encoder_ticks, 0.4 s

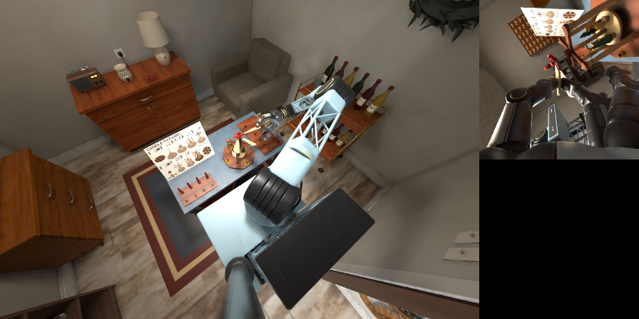R joints 72 80 27 73 20 90 68, 529 -367 290, 15 96 -23, -56 -11 -82, 0, tips 0 -12 175, 30 95 176, 0 8 177, -30 94 177. Torso joints 757. Camera -6 165 1150, 40 -28 -87, -57 -82 0
2870,2963,2355,2883,2281,3071,2818,0,0,-12,175,30,95,176,0,8,177,-30,94,177,757

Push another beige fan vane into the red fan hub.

2871,2955,2355,2904,2281,3052,2811,0,0,12,162,30,95,176,0,-28,154,-30,94,177,757
